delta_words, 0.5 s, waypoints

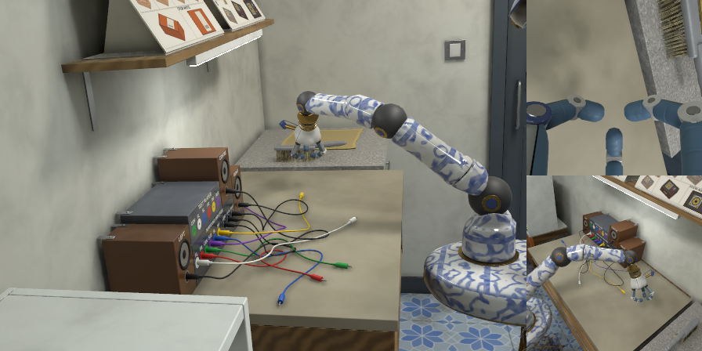R 104 586 2039, -3 84 55, 85 -27 45, 24, tips 0 -20 133, 18 10 133, -18 10 133. Base. Camera 687, -3 30 95, 100 8 0

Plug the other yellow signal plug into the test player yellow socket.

R left 1 near 1 tipaway 0 open 1t500500500i500500501m500500499 B488589500
